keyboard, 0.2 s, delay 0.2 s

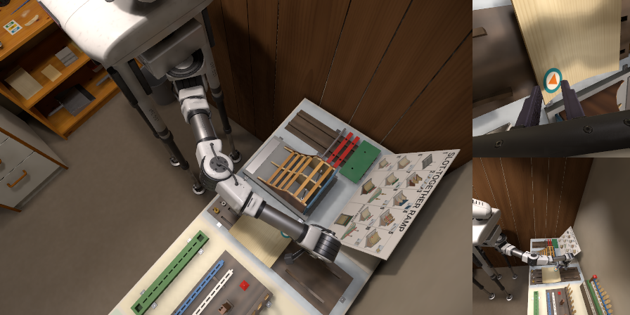R 98 1043 155, -30 91 28, -69 -41 60, 29. Base. Camera 1106, -8 91 40, 100 9 0

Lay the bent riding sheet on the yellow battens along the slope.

> w1
